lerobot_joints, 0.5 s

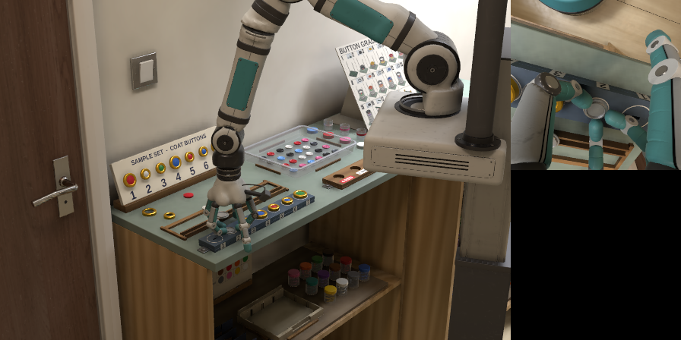R joints -9 53 111 0 16 -18, 511 74 17, 0 0 -100, 89 46 0, 24, tips 0 -21 132, 91 -30 145, 11 16 132, -11 16 132, -89 -29 145. Torso joints 850. Base. Camera -89 1738 955, 28 -87 -40, -95 -30 -1
{"j1.pos": -9.2, "j2.pos": 53.2, "j3.pos": 110.7, "j4.pos": -0.3, "j5.pos": 15.9, "j6.pos": -17.8, "grip.pos": 15, "thumb_x.pos": 0.0, "thumb_y.pos": -20.5, "thumb_z.pos": 132.3, "index_x.pos": 91.1, "index_y.pos": -29.8, "index_z.pos": 144.5, "middle_x.pos": 11.1, "middle_y.pos": 16.3, "middle_z.pos": 132.4, "ring_x.pos": -11.5, "ring_y.pos": 16.1, "ring_z.pos": 131.6, "little_x.pos": -88.8, "little_y.pos": -28.6, "little_z.pos": 144.9, "t1.pos": 850.3, "forward.pos": 0.0, "left.pos": 0.0, "turn_left.pos": 0.0}

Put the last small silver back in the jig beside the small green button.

{"j1.pos": -8.9, "j2.pos": 52.4, "j3.pos": 111.0, "j4.pos": -0.3, "j5.pos": 16.5, "j6.pos": -18.0, "grip.pos": 17, "thumb_x.pos": 0.0, "thumb_y.pos": -21.5, "thumb_z.pos": 132.3, "index_x.pos": 91.5, "index_y.pos": -29.6, "index_z.pos": 144.7, "middle_x.pos": 11.9, "middle_y.pos": 17.4, "middle_z.pos": 132.6, "ring_x.pos": -12.7, "ring_y.pos": 17.0, "ring_z.pos": 131.8, "little_x.pos": -88.7, "little_y.pos": -28.5, "little_z.pos": 145.0, "t1.pos": 850.3, "forward.pos": 0.1, "left.pos": -0.1, "turn_left.pos": 0.0}
